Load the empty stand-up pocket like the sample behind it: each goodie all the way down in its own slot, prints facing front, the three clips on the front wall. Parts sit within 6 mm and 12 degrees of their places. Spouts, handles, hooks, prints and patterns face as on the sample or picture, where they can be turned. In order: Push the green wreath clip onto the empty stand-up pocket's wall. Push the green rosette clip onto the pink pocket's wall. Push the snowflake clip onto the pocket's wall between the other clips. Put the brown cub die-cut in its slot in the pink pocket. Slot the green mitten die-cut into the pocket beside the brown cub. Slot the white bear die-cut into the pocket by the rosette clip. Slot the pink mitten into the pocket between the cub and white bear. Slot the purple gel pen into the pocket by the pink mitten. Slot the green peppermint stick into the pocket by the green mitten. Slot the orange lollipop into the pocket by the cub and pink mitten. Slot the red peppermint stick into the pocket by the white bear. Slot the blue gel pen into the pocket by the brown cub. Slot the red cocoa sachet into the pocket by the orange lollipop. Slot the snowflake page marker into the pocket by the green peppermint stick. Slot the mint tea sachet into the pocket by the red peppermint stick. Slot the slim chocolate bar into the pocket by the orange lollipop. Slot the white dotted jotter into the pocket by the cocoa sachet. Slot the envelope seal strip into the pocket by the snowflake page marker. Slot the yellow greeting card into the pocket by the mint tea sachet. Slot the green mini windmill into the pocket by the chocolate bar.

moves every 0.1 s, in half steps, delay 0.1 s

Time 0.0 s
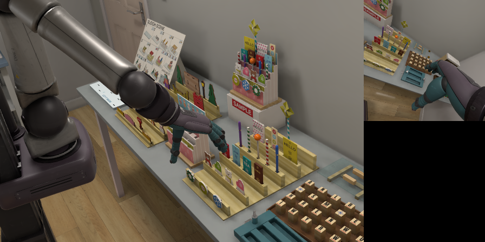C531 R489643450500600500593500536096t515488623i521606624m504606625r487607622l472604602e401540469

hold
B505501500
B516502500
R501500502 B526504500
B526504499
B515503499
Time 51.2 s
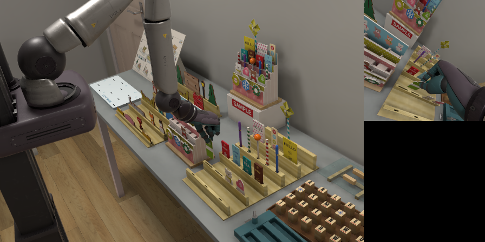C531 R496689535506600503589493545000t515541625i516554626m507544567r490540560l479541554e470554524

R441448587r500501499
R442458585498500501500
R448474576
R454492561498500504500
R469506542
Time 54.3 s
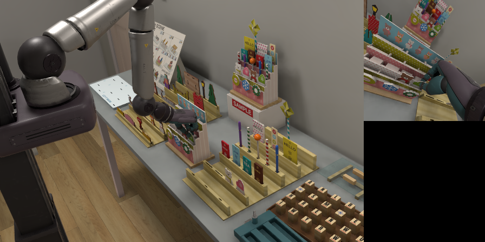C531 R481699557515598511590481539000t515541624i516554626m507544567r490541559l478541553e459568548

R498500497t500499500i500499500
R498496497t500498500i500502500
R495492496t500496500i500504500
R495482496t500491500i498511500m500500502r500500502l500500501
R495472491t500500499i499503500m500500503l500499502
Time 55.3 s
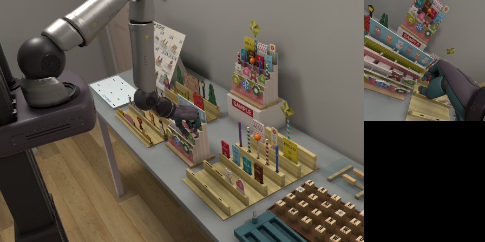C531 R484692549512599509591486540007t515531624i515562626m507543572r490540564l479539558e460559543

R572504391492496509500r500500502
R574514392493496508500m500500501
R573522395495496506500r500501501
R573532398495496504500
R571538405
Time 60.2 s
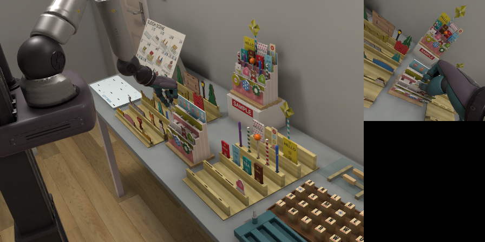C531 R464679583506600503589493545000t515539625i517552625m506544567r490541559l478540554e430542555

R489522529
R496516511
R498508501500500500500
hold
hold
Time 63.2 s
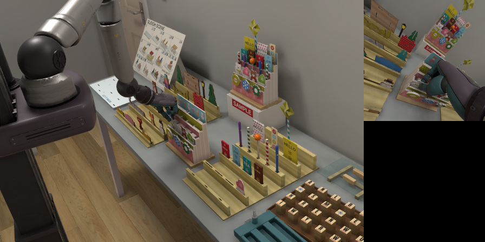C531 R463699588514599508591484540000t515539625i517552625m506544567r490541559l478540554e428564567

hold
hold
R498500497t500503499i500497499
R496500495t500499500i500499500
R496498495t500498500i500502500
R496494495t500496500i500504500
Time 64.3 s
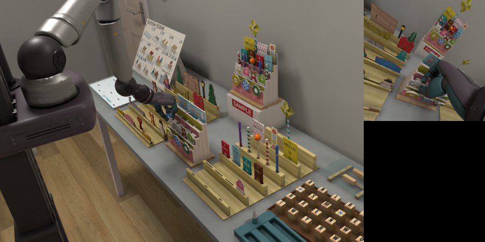C531 R462696587514599508590484540004t515533625i516560625m506544570r491540562l478540556e428562566

R552480394495498509500m500500502r500500502l500500502
R559488381493500511500m500500502r500500502
R561494377493500511500r500501502l501499503
R561502377495498509500
R561506377496498508500
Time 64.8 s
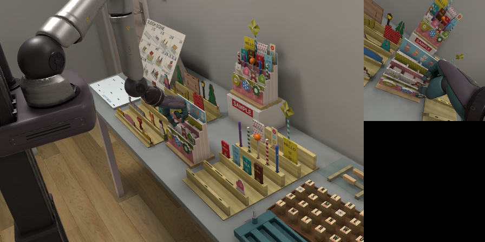C531 R472692566508600504591491541007t515531625i516563625m506543574r491540565l478540558e443556556

R565512379498498507500
R567516380498498507500
R569520383e582520416
R570522385498498504500e575524414
R573524385e568526415
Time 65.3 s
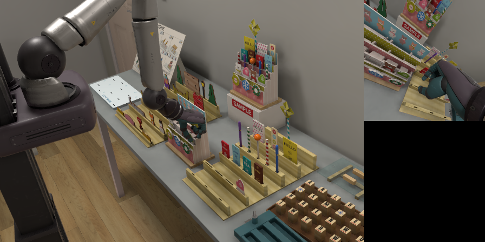C531 R486695541503600501590497542007t515531625i516563625m506543574r491540566l479539560e463558539

R574522387
R577522387502498499500
R578520389
R578518392502498496500
R574516397
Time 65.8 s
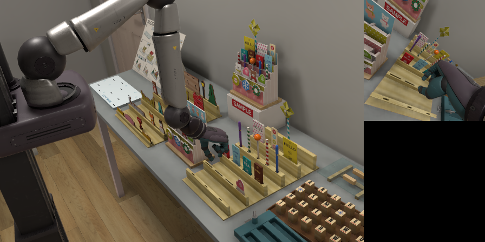C531 R503700518502600501590498544007t515531625i516563626m506543574r491540566l479539560e476563520

R566514409502500496500
R554512426
R537510446500500497500
R524506466500498497500
R511504481
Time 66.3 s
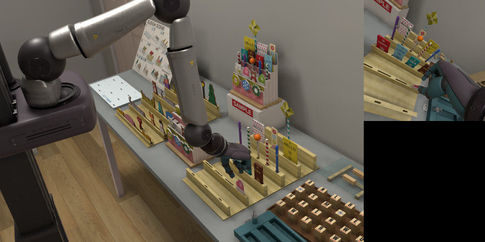C531 R516703500504600502590496544007t515531625i516563626m506543574r491540566l479539560e482568503

hold
hold
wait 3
R498500501
R498500504
hold
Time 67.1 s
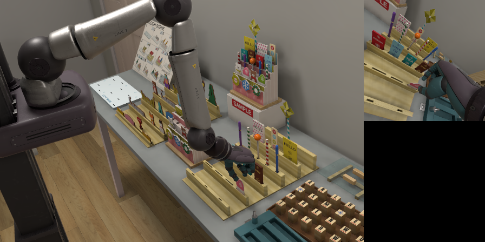C531 R518704497505600502589495545007t515531625i516563626m506543574r491540566l479539560e483569501

R498498501
hold
hold
R497514500
R497530500500502500500t500506500i500495500
R497534500e506536508
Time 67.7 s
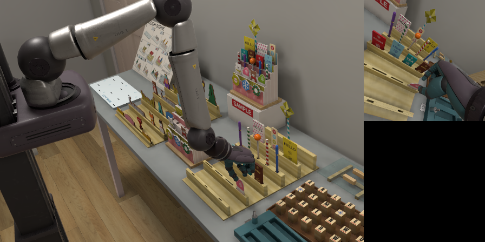C531 R518705498505600502589495545007t515531625i516563626m506543574r491540566l479539560e483569501

R499526498t500506500i500494500
R499512498t500505500i501494500
Rt500505500i501494500
Rt500505500i501494500
Rt500504499
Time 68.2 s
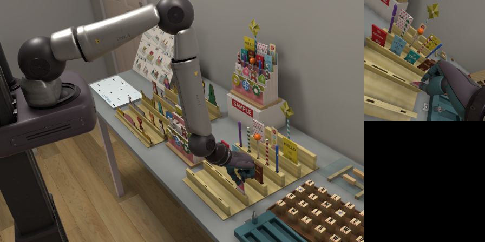C531 R518709498504600502590495544000t515539625i516554626m506543574r491540566l479539560e484575502

R497488500t500506497i501493497m500500497r499500498l500500498
R497474500r499500497
R499452498t501510497i501494498m500500497l500500497
R495436504t501510498m500500497r500500497
R480424523500500497500m500500497r500500497l500500498
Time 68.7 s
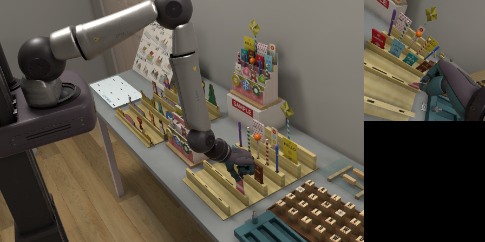C531 R518705498505600502590495544000t515538625i517550625m506543571r490540563l479540557e483571502

R461422551504500495500m500500497l501500498
R440426577505500494500
R428434594505500494500i500496499m500501498r500501498l500501498
R420444602504498492500e455450583
R418450606504498492500e449458590
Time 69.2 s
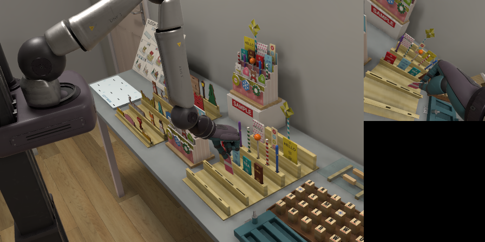C531 R508689511508600505589490544000t515539625i517551626m506544567r490541560l479540554e477556509

R418456609
R420460610503500498500
R419464611
R420468612
R421472614
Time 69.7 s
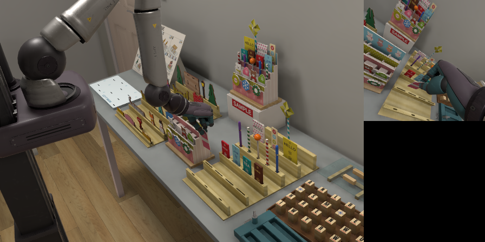C531 R492680534512599507589487544000t515540625i516552626m506544567r490541559l478541554e465547528

R425474616498500501500
R427478618498500504500
R429480621496500505500
R436488620496500508500
R445498618496500508500
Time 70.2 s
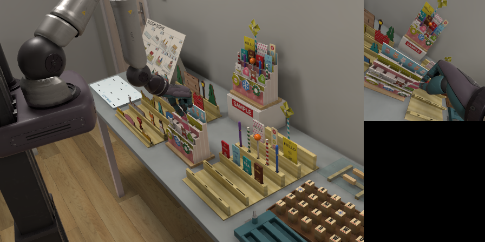C531 R476676559510599505589489544000t515540625i516552626m506544567r490541559l478541554e446541543

R459516600496500508500
R472530578t502509497i501494498r500501500
R484536545498500504500
R493532521
hold
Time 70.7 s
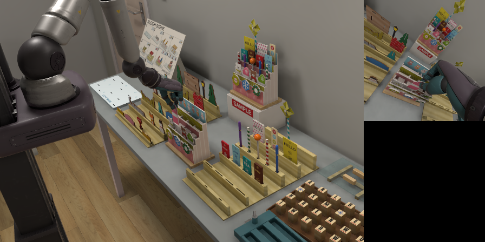C531 R469680578505600503590494544000t515541625i516553626m506544567r490542559l478541554e433543554

R499508498
R500500497500500500500
hold
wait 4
R499498496
hold
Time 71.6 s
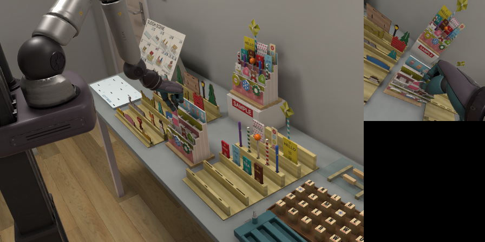C531 R469682578505600502590495544000t515541625i516554626m506544567r490542559l478541554e434545555

hold
R497504492505506494500
R493512491510510490500
R493524491510510490500
R498532497
R506534501
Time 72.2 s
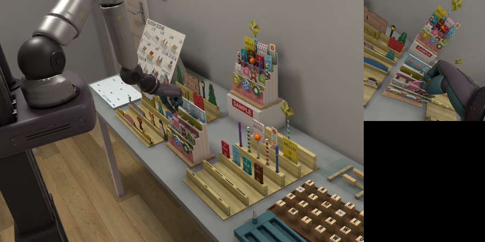C531 R468685577509599506591489540000t515541625i516554626m506544567r490542559l478541554e434548557

R510532503
R506530501
R502528499
R498520497
hold
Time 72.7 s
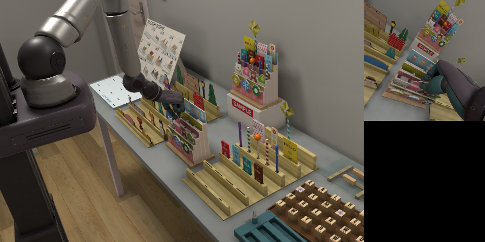C531 R470692578510599507591488539000t515541625i516554626m506544567r490542559l478541554e436555560

hold
hold
R496516495504500495500
R492532493505500491500
R491540495506500488500
R494532495505500491500
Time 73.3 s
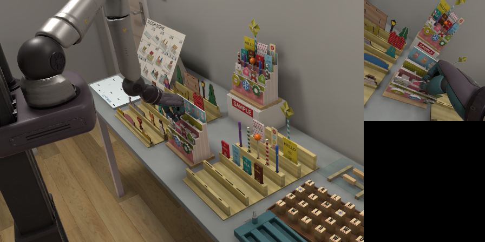C531 R469695577512599508591486539000t515541625i516554626m506544567r490542559l478541554e437560561

R496518495
hold
hold
hold
Rt502505498i501494498
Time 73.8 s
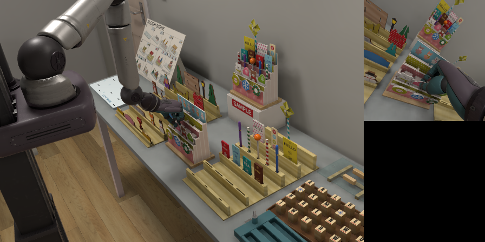C531 R469699577516598510590481539000t515541625i516554626m506544567r490542559l478541554e437566564

R496498498t500502499i500498499
R496496498t500499500i500501500
R495492496t500497500i500503500
R496482495t500495500i499505500
R497468492t500498500i499502500m500500502r500500502l500500501
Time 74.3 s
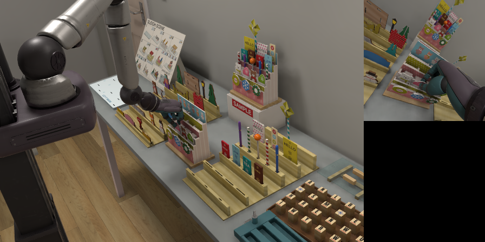C531 R468698577516598510590481539000t515539625i516555626m506544567r490542559l478541554e437566564

R504450482498500501500t500493500i499507500l500500502
R517434469498498501500t500491500i499508500m500500502r500500503l500500503e502432473
R540418457498498504500t500492500i499507499m500500502l500500502
R562408447496498505500m500500502r500500502l500500502
R585408447495498506500m500500502r500500502
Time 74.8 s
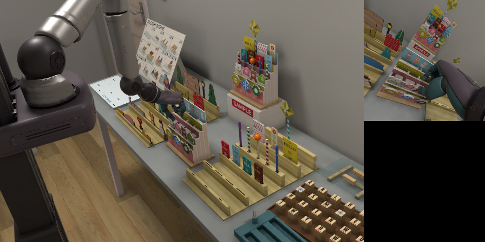C531 R472686572514599509590483540011t515529625i515564625m506544570r490542562l478541557e437555559

R604418448495498506500i500501500m500500502r500500502
R618442457496496505500m500500502l501500501
R629466464496496505500m500500502r500499501
R634496470496496505500r500499501
R636520473496498505500m500500501l500499501
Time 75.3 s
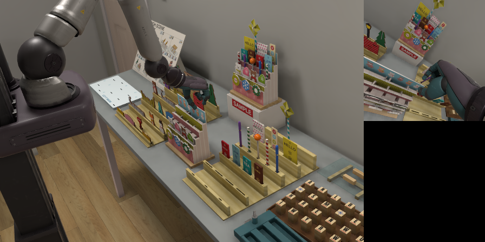C531 R495673563510599506590488542012t515528625i515565625m506544573r490541565l479540558e447540542

R630542475496498505500m500499501r500499501
R618554477496498505500
R597556478496498505500
R577550478
R551540484
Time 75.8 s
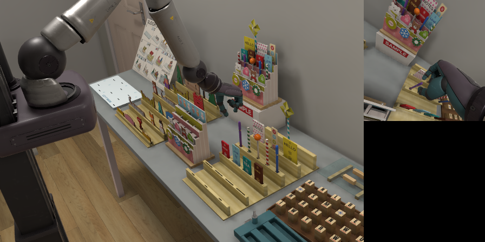C531 R520683558505600503590494544012t515528625i515566625m507543574r490540566l478539559e464549531

R531528488500500500500
R515516493
hold
R500500497500500500500
hold
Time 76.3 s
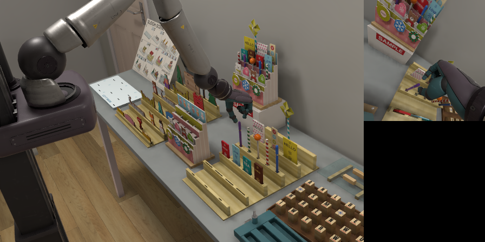C531 R526688557505600503590495544012t515528625i515566625m507543574r490540566l478539559e469556528

hold
R499498498
R499508498
R497526500500498500500
R497536500t500506500i500496500
R497534500
R499520498t500506500i500495500
Rt500505500i500495500
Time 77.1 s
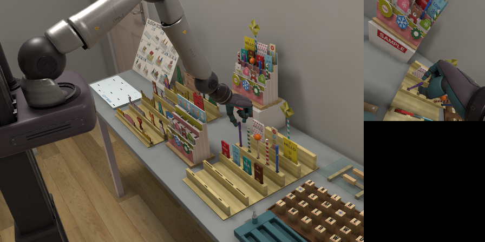C531 R526693557504600502589495545006t515532625i515563625m507543574r490540566l478539559e471560529

Rt500505500i500495500
Rt500505500i500495500
R499492498
R499482498t501504498i501495498r500500499
R499464498t501505498m500500497r500500497l501500498
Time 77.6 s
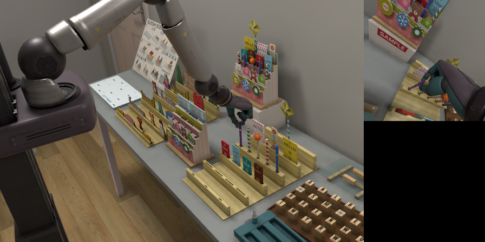C531 R526694557505600503589495545000t515537625i516558626m507543574r490540566l478539559e471561529

R499444498t501508498i501492498
R489424506i501493499m500500497r500500497l501500497
R473408521502500496500m500500497r500500497
R453398537504500495500i501492498m500500497l500500498
R437392546504500492500m500500497r500501498l500501498
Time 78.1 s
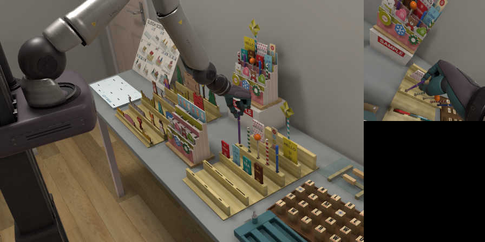C531 R525682558505600503589494545000t515538625i516557626m507543570r490540562l479540556e467551528

R427390546t500508497m500501498
R419392545504500495500r500501499
R412396543
R407400539
R397410537
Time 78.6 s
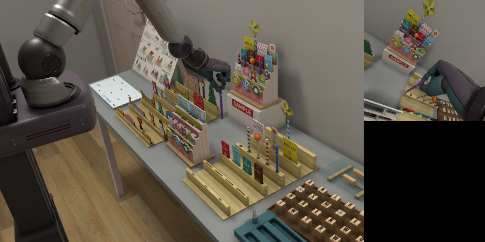C531 R510660568510599505589489545000t515538625i516557626m507544567r490541560l479541554e446532535

R387424534
R377450534498500501500
R374480537497500502500
R379518540496500505500
R393554542496500505500
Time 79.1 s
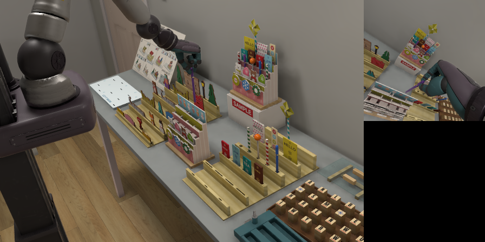C531 R486646577509599505589489545000t515538625i516557626m507544567r490541560l479541554e419520539

R419574535496500505500
R445580527496500505500
R468570517
R483552508
R493532501500500503500
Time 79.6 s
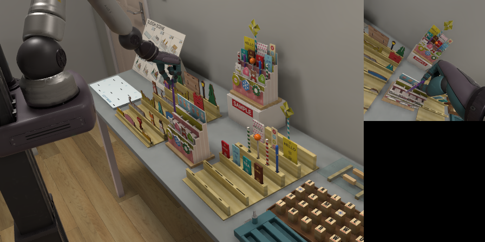C531 R469659584506600502589494545000t515538625i516557626m507544567r490541560l479541554e409529552

hold
hold
hold
hold
R496506495507500492500
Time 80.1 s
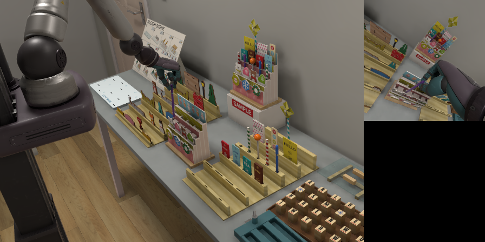C531 R468663584504600502589495545000t515538625i516557626m507544567r490541560l479541554e411532554

R495514494512500486500t501507498i501492497m500500499r499501499l500500499
R498526494512500486500
R502532499
R506534501
R508530501
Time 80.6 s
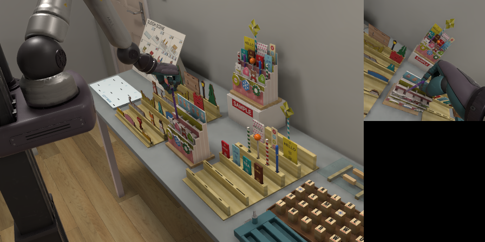C531 R469668585511599508589487544000t515537625i516557626m507545566r490542559l478541553e413536557

R506526501
R502522499
R499514498
hold
hold
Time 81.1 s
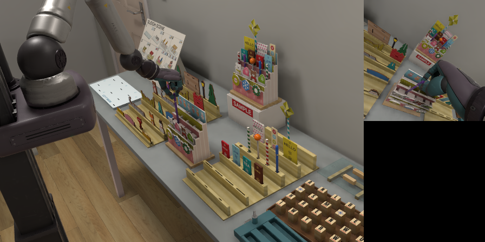C531 R470673585511599508589487544000t515537625i516557626m507545566r490542559l478541553e416541560

hold
R498528497
R498556497
R496580495e517576538
R496582495
R496564495
